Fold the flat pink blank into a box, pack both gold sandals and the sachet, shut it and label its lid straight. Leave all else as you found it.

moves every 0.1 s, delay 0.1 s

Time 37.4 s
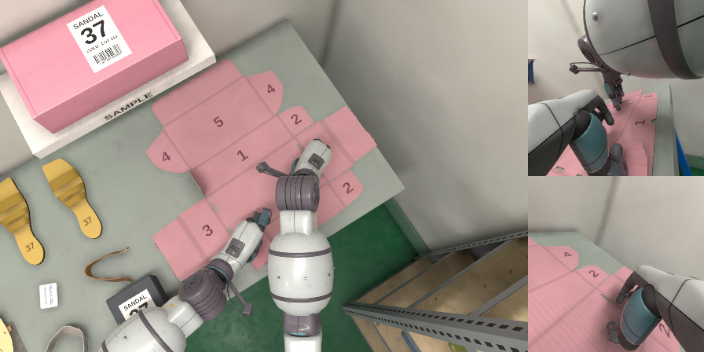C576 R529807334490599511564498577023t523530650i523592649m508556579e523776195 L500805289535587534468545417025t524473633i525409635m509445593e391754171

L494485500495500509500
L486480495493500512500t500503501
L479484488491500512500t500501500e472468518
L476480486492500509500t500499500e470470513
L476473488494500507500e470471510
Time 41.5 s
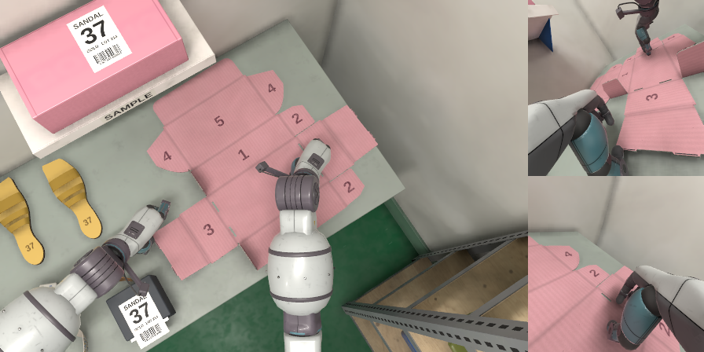C576 R529807334490599511564498577021t522532649i523592649m508556579e523776195 L432806290502599512458512410028t523476634i525409635m509445593e351721176

L510494507498499502500t505494497
L511494508498500502500
L512495508498500502500
L511498508
L508502506499499501500
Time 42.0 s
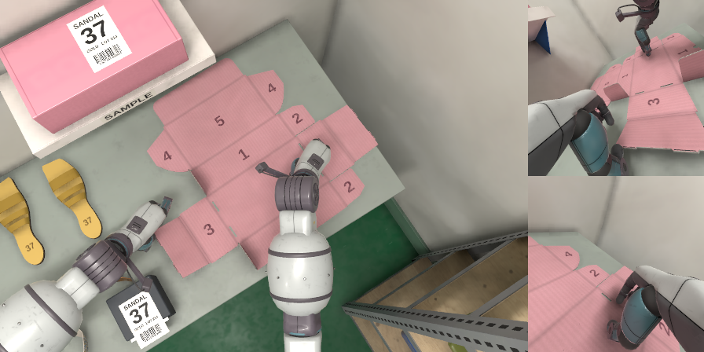C576 R529807334491599511564497577021t522533649i523592649m508556579e523776194 L433800292498600509457507410027t524474632i525409635m509445593e353717180

L507505505
hold
Lt505496500
L510502507499499501500
L513499510498499502500e510495510
L516497511498499503500t505496500e512493513
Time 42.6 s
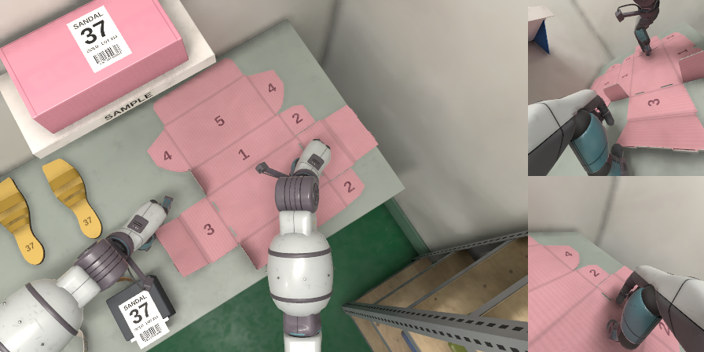C576 R529807334491599511564497577020t522533649i523592649m508556579e523776194 L434800292497600508457505410026t524474632i525409635m509445593e353716181

L517497512498499503500e514494513
L517497511498499503500e515495512
L518498512498499502500t505496500e516496512
L519498513501499500500t505496501
L518499513503499497500
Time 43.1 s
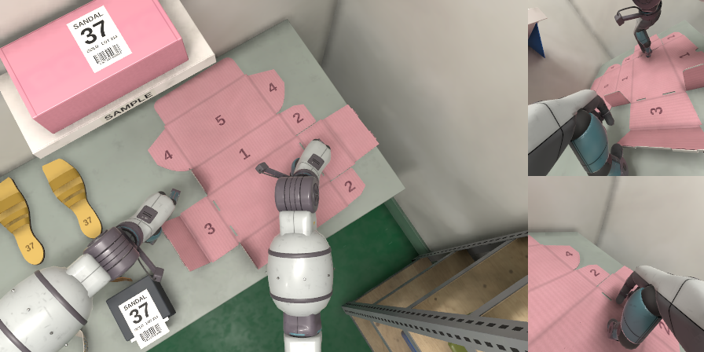C576 R529807334491599511564497577019t522534649i523592649m508556579e523776194 L439795295493600504457500410026t524473632i525409635m509445593e359710187

L513502509503499497500t505497502
L508506506t504499502
Lt504501503
hold
L503508503500499500500t503503504
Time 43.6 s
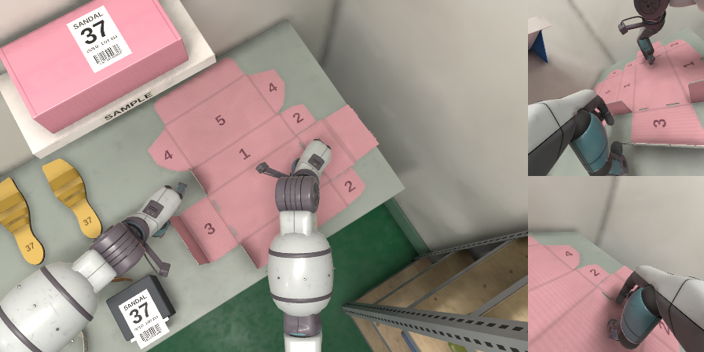C576 R529807334491599511564497577019t523534649i523592649m508556579e523776194 L443792298496600507457504410023t525470631i525409635m509445593e361711188

Rt500492503i501497499 L501508501501499499500t503505504i500498501
Rt501503501i502487496m500500501 L492505495504499495500t502510509i498495506
Rt502515498i504477493 L483500488506500491500t504517515i498495509
R499522500t502515498i503481494 L483489487505500492500t504517515i498495511
R500518501t502511498i501490496m500500499 L494476493503500496500t499508508i499497508e478493487
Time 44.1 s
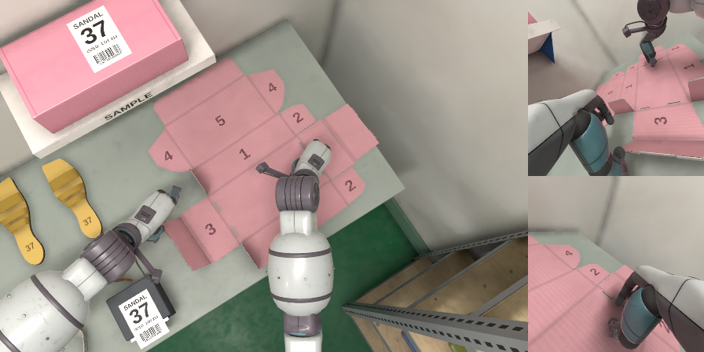C576 R529808334490599511564498577013t522536648i524583646m508556580e523776194 L440792296500600510458509410031t524477638i524405639m509445593e354714182

R502508503t497475498i498519495m500499509 L520474504t498499502i499496505e501489505
R503499502t497466489 L543482511t496496499e523495518
R502489500t498464486i499517494m500500508 L556488512t496496499e536499525
R502481501500499500500t501486490m500500506 L556489512e540498526
R507476509496494499500t502503498i500502498 L555494513500503502500e545495527
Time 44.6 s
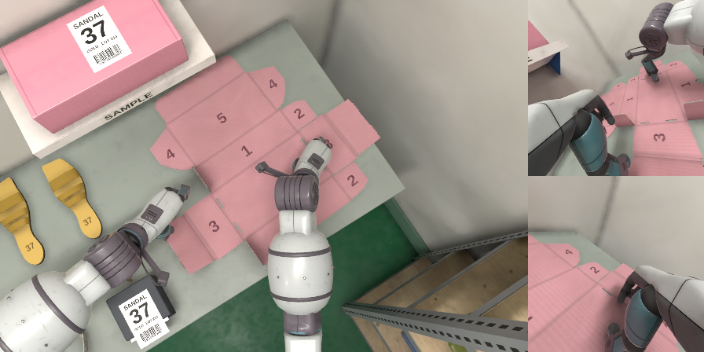C576 R529807335492599512564496577032t522520635i525588637m508555589e523777194 L451780297506599514458515410043t524486649i522399649m509445593e356712186

R515475521492489497500t502509500 L555501516499506504500e551494528
R522476532490485497500 L556507521499508506500e558501525
R523482538489485497500t500504500 L557513523498510507500e565507521
R516493541491488498500 L556515522498511507500e568504520
R505502543494492499500 L551513520499510507500e568496518
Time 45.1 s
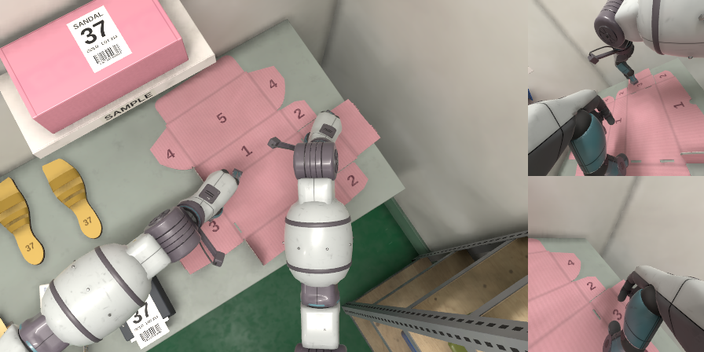C576 R535793344494600500550503586027t525525633i525590635m508554593e532765212 L476778306500599513450511414042t522485648i522399649m509445593e384710200

R496515544 L540515516500508505500e559497512
R491520543500498500500 L529519511500506504500
R493517527 L515524506
R497509510501500499500 L506525502
L500518499
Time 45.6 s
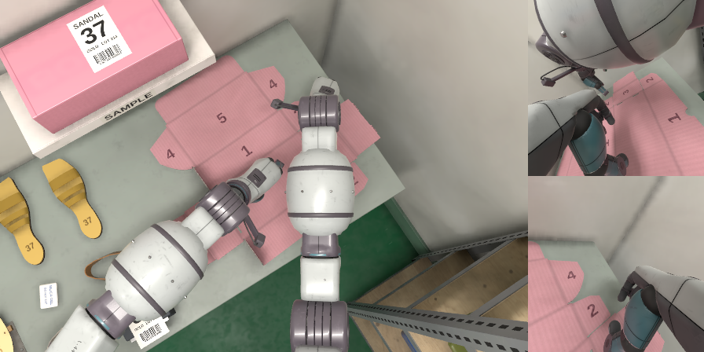C576 R536796366495600491541510591027t524526633i525590635m508554593e528748233 L498785315491599511436503423042t522485648i522399649m509445593e412710206

hold
hold
L500503499500501500500
L500504500
hold
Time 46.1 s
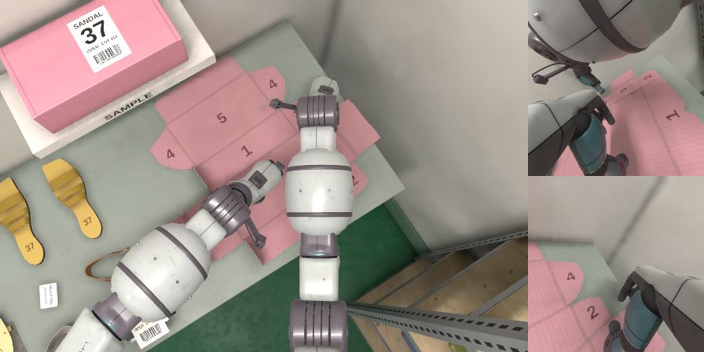C576 R536797367496600492541508591027t524526633i525590635m508554593e528748232 L498790315491599511436503423042t522485648i522399649m509445593e414712205

hold
hold
L500502498
R500504499 L500502496
R500505499 L500503495
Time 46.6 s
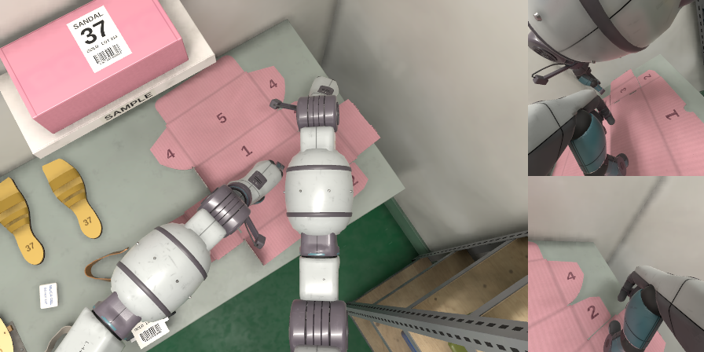C576 R536797367496600492541509591027t524526633i525590635m508554593e528748232 L498791315491599511436503423042t522485648i522399649m509445593e414712205

hold
R501502499 L500502498
hold
hold
L500503500
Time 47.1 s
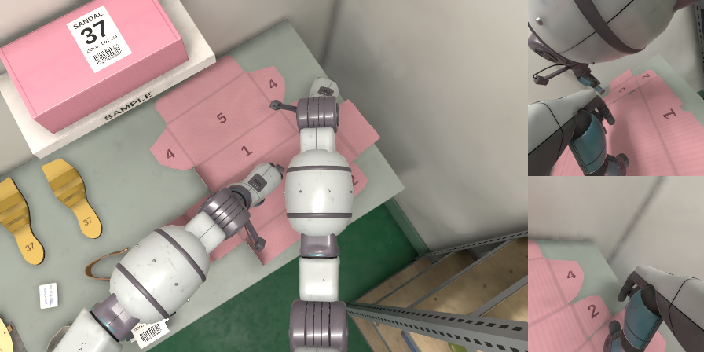C576 R536798367496600492541509591027t524526633i525590635m508554593e528748232 L498791314491599511436503423042t522485648i522399649m509445593e412713205

L500511500
L500521500e511518492
L500526499
L501525499
L500515500
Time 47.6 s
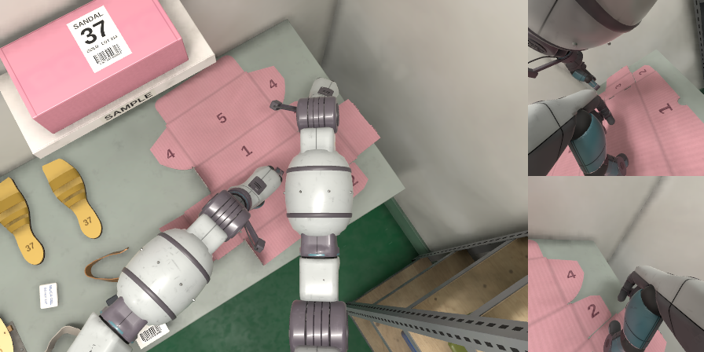C576 R536798367496600492541509591027t524526633i525590635m508554593e528748232 L498799314492599511436503423042t522485648i522399649m509445593e416718202

hold
hold
hold
hold
hold
hold
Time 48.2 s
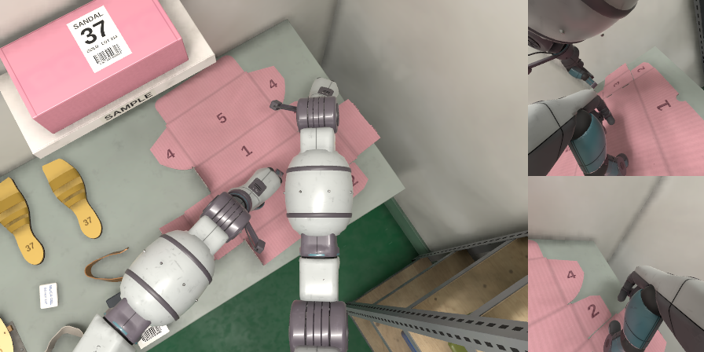C576 R536798367496600492541509591027t524526633i525590635m508554593e528748232 L498802314491599511436503423042t522485648i522399649m509445593e418720201

R500500500 L500500501
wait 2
R500500500
hold
R512501502 L496501497500499500500
R533502504499499501500 L488503493500497500500
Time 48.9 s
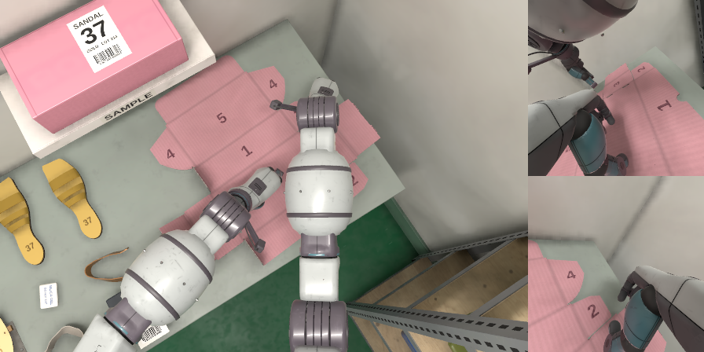C576 R536798367496600492541509591027t524526633i525590635m508554593e528748232 L498802314491599511436503423042t522485648i522399649m509445593e418719202

R550502505498499502500 L485507492
R555501505498499503500 L491510495500499499500
R552504503499499503500 L498513498
R548508500499499503500 L500515500
R541512495498499503500 L501516500
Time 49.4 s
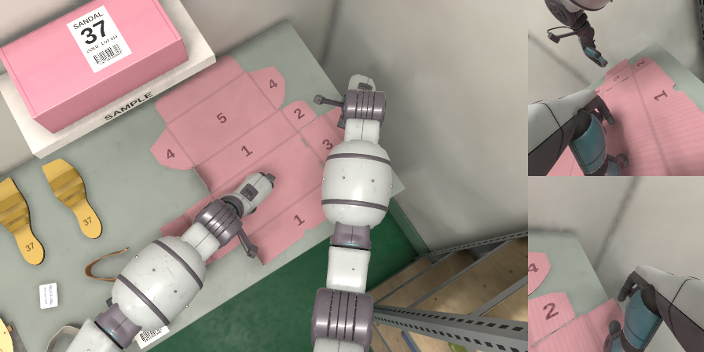C576 R561800369492599489539513591027t524526633i525590635m508554593e539740237 L494806311492599511438504422042t521485648i522399649m509445593e412723200

R534514491498499503500 L499519500
R525519490498500502500 L499522500
R514520494 Lt503501501
R506518500 L498521503502499499500t504502501
R501517504 Lt505503502
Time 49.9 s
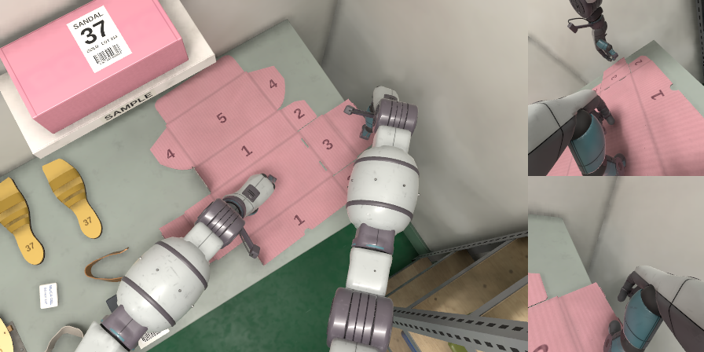C576 R574807363489598486538517591027t524526633i525590635m508554593e546735237 L494807310491599509438502421041t518483648i521398649m509445593e416723200

R497513503 Lt506503501
R493506501500500501500 Li500500501
R492502498
R492500498 L497521502t507503501
R494501500 Lt508503501
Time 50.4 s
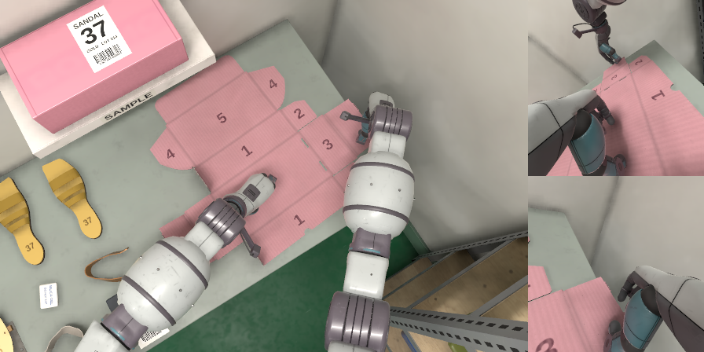C576 R572811361488598486538517591027t524526633i525590635m508554593e546739235 L494807311490599509438502421041t518484648i521399649m509445593e416723200

R497501502 Lt509503501
Lt510503501
Lt510502501i500499502
Lt511502501
Lt511501500
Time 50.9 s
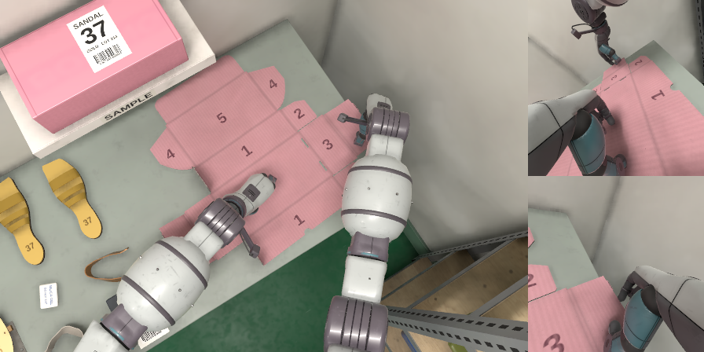C576 R570811361488598486538517591027t524526633i525591635m508554593e545741234 L494807311491599510438502422041t519485648i521400650m509445593e416723200

R500502505 Lt511501500
R500502506 Lt512500500
R500502508 Lt512500500i500498500
hold
Lt513499500i500498500
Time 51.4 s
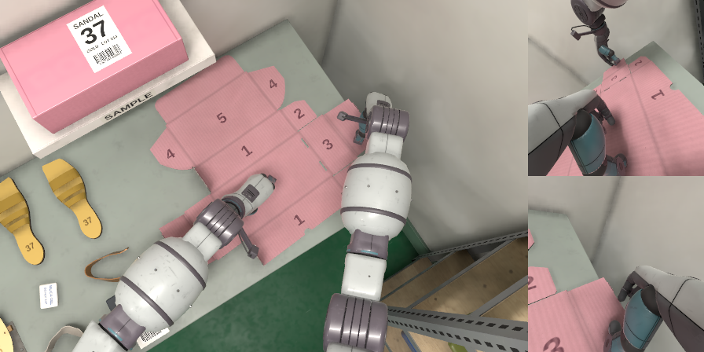C576 R570811362488598486538517591027t524526633i525591635m508554593e545740235 L494806311491599511437503422041t520484648i522399650m509445593e415723200

hold
hold
R500500503500500499500
R500496503501500498500 Lt511499499
R499494502502500497500
R499493501502500497500 Li499500501
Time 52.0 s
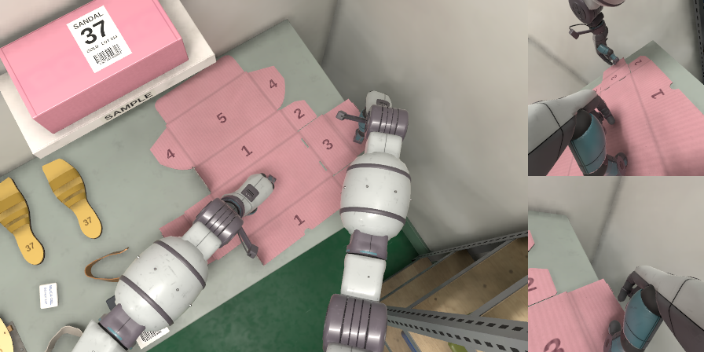C576 R570809362490599487538516591027t524526633i525591635m508554593e545741234 L494807311491599510437502422041t521483648i522398650m509445593e415723200

R497492501502500497500 Lt510499500
R497492500502500496500 Lt508499500
R496492499503500496500 Lt507499500
R495494498503500496500
R497497500 Lt505500500
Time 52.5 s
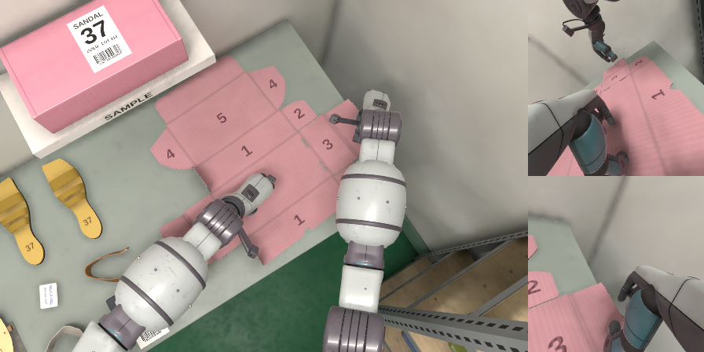C576 R569803361497600492539508592027t524526633i525591635m508554593e546747228 L494807311491599510437503422039t524482647i521399650m509445593e415723200

Lt504500500
Lt503500500i500501500
hold
Lt502499500
hold
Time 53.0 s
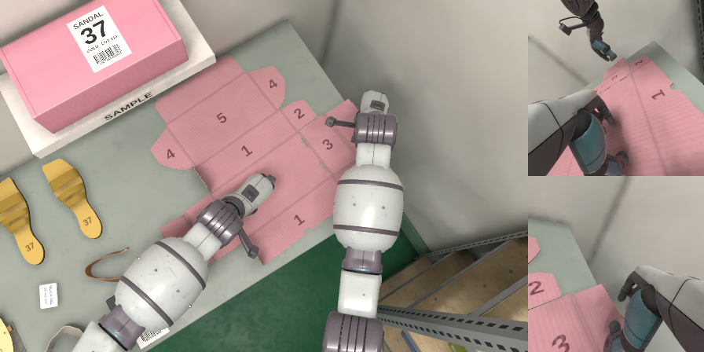C576 R568801360499600494539506592027t524526633i525591635m508554593e546749226 L494807311491599511438503422039t524482646i521399650m509445593e415723200

R501505503 Lt501499500
R501507502
hold
Lt500498500
hold
Lt500498500
R503506504499500501500 Lt499498500
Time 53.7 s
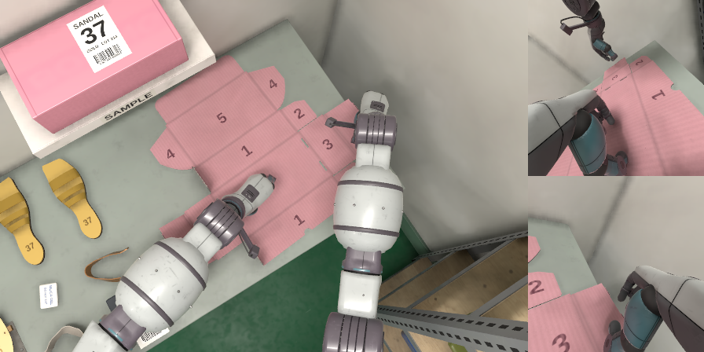C576 R568802360499600494539506592027t524526633i525591635m508554593e546749226 L494807311491599510438503421039t523482646i521398649m509445593e415723200

R512510511496500504500 Li501501501
R521515518494500507500
R519518516495500507500 Lt499498500i501502501
R511523510496500505500 Lt498498500
R504525505 Lt498498500
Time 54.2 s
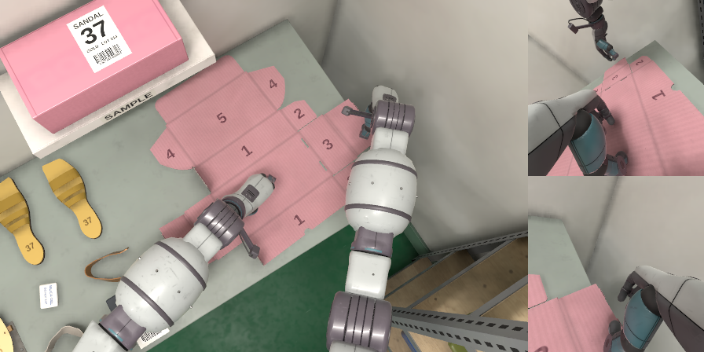C576 R574806364490599487538516591027t524526633i525591635m508554593e546738235 L494807311491599510439503421039t523482647i521399650m509445593e415723200

R501522504499500501500 Lt497498500
R496517500
R493509498 Lt497498500
R492506496
R494505496 Lt496498500
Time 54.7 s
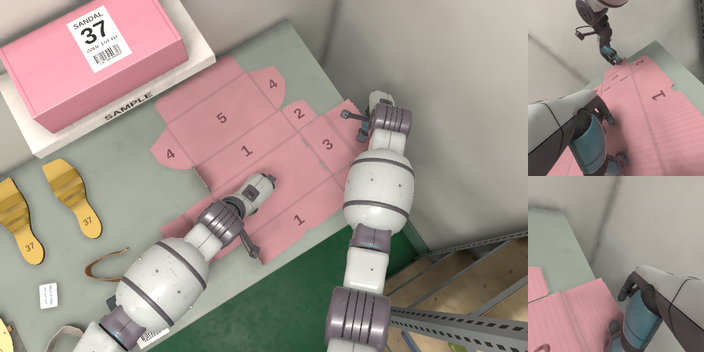C576 R572812363488598486538518591027t524526633i525591635m508554593e545736238 L494807311491599510439503421039t522482647i521399650m509445593e415723200

hold
R499505502
hold
Li501501500
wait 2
R501505503
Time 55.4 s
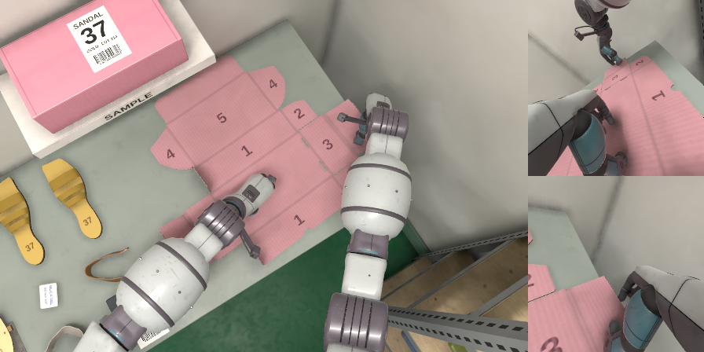C576 R571812362488598486538517591027t524526633i525591635m508554593e545740235 L494807310491599510439503421039t522482647i521399650m509445593e415723200

R501506503
Lt497499500i502502500
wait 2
R499505502
R497504501
R498504501 Li501502501
hold
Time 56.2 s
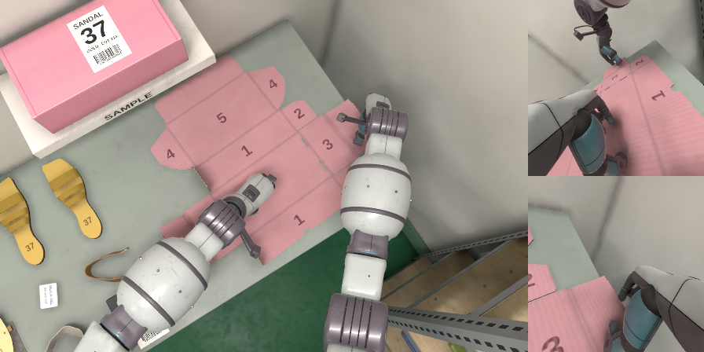C576 R570812361488598486538517591027t524526633i525591635m508554593e545740234 L494807311491599510439502421039t521482647i521399649m509445593e415723200

R499501502500500499500
R499498501501500498500 Li502502501
R498496501502500497500i500498500
R498495501502500497500
R497494500502500497500i500497499 Li502502501
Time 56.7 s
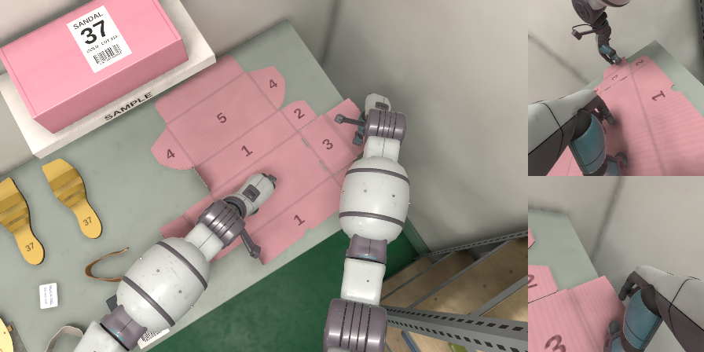C576 R570811361490599488539515591028t524526633i524593635m508554593e545743232 L494807311491599510439502421040t521482647i521399649m509445593e415723200

R496493500502499497500i501496499
R495493498502499496500i501495499
R494494498502500495500
R495499499i501494499 Lt498498500i502501501
hold
